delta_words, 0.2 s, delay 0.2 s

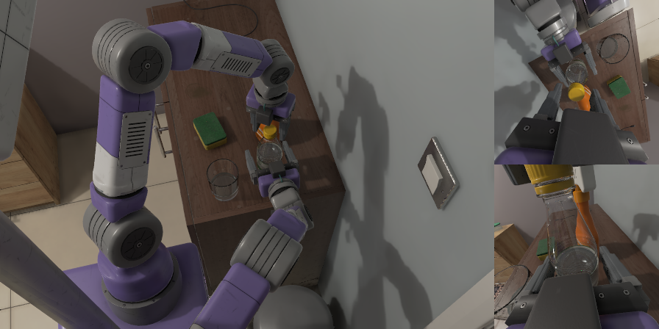R 24 1113 685, -25 23 94, 97 0 25, 86. L 30 986 671, 0 100 0, -92 0 39, 55. Camera 1204, -2 86 50, 100 2 0

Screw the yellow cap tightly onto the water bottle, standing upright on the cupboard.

R right 5 up 4 near 16 tipaway 0 L left 1 up 11 cw 1
